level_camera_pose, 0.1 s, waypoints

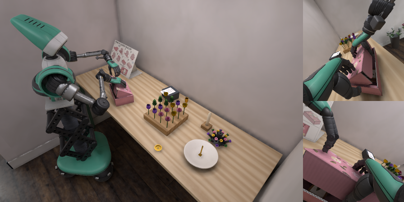R -287 910 1284, 14 98 12, 91 -18 37, 94, tips 15 -16 122, 22 91 125, 5 95 128, -12 90 120, -28 93 108. L -353 872 1421, 5 96 -27, -77 21 61, 50, tips 15 -14 124, 21 -80 125, 4 -79 125, -12 -80 122, -28 -82 109. Base. Camera 1026, 0 64 77, 100 1 0
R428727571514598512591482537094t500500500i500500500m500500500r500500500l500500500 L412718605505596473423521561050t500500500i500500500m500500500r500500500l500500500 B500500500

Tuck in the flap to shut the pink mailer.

R428729571512599510592485537079t500506502i498499500m500488500r500499501l500501500 L411720605505596473423521561052t500501500r500499500
